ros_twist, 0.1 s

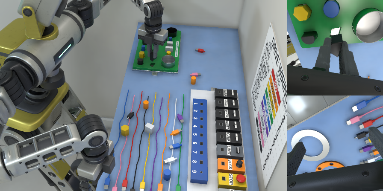R 380 -315 982, 0 0 -100, 0 100 0, 110. L 292 345 925, 0 0 -100, 100 -10 0, 15. Base. Camera 680 -759 1800, -26 68 -69, 93 36 0

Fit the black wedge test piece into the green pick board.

right_twist: {linear: {x: 0.000, y: 0.000, z: 0.000}, angular: {x: 0.00, y: 0.00, z: 0.00}}
right_gripper: {position: 0.110}
left_twist: {linear: {x: 0.000, y: 0.000, z: -0.100}, angular: {x: 0.00, y: 0.00, z: 0.00}}
left_gripper: {position: 0.000}
cmd_vel: {linear: {x: 0.000, y: 0.000}, angular: {z: 0.00}}
